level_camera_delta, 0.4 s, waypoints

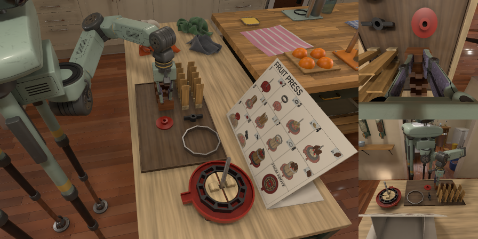R -55 611 738, 0 100 0, -99 0 -17, 22. Base. Camera 702, 0 71 70, 100 0 0

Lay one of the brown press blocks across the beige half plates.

R547465349500503500479 B500500500
